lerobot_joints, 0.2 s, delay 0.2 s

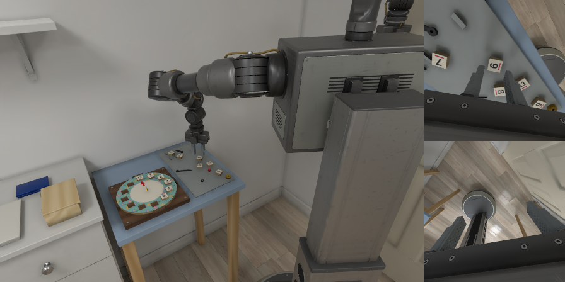R joints -30 139 43 113 -72 37 150, 454 -358 487, 0 0 -100, 0 -100 0, 110. L joints 70 53 -103 84 -60 -9 -82, 478 438 50, -1 0 -100, -38 -92 1, 36. Torso joints 912. Camera -621 376 755, 86 -1 -50, -3 -100 -4
{"right_j1.pos": -30.5, "right_j2.pos": 139.5, "right_j3.pos": 42.7, "right_j4.pos": 112.7, "right_j5.pos": -71.9, "right_j6.pos": 37.3, "right_j7.pos": 149.8, "right_grip.pos": 100, "left_j1.pos": 70.1, "left_j2.pos": 52.6, "left_j3.pos": -103.2, "left_j4.pos": 84.5, "left_j5.pos": -60.1, "left_j6.pos": -8.8, "left_j7.pos": -81.7, "left_grip.pos": 33, "t1.pos": 912.2}

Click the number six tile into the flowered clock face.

{"right_j1.pos": -30.5, "right_j2.pos": 139.5, "right_j3.pos": 42.6, "right_j4.pos": 112.6, "right_j5.pos": -71.9, "right_j6.pos": 37.3, "right_j7.pos": 149.6, "right_grip.pos": 100, "left_j1.pos": 69.7, "left_j2.pos": 51.6, "left_j3.pos": -103.1, "left_j4.pos": 83.4, "left_j5.pos": -59.7, "left_j6.pos": -9.2, "left_j7.pos": -81.2, "left_grip.pos": 33, "t1.pos": 912.2}
